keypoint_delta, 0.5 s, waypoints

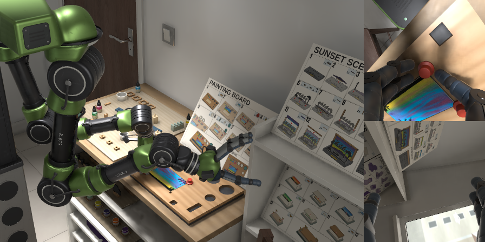R 196 756 1069, 96 -24 -11, -24 -97 2, 126, tips 0 -75 146, 12 74 147, -12 74 147. L -121 1087 1486, -2 98 -18, 15 18 97, 28, tips 0 23 145, 12 -22 146, -12 -22 146. Base. Camera 1952, 1 51 86, 100 -1 0

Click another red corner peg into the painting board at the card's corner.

R500500500500500501500500501t500500500i500500500m500500500 L496479469504498538503511527t500500500i500499500m500500500
